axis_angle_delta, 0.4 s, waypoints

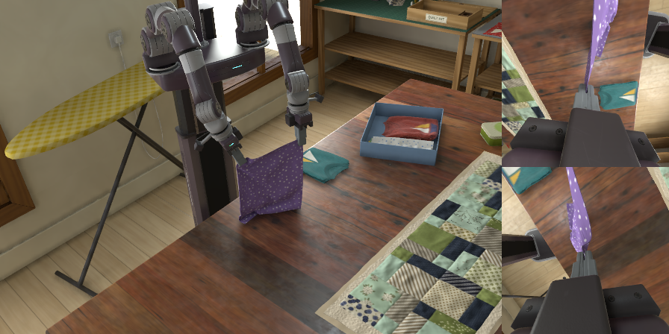R 516 -112 313, 3 37 -93, 100 -5 1, 2. L 526 115 312, 0 3 -100, -100 6 0, 2. Base. Camera 1781 -642 1214, -76 34 -56, 46 89 -9

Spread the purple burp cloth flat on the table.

right position: 3.4 -0.2 -2.7; rotation: -0.02 -0.66 -0.75 0.3; gripper: 0.0
left position: 3.4 -0.2 -2.7; rotation: -0.10 -0.99 -0.10 0.3; gripper: 0.1
base: 0.0 0.0 0.0
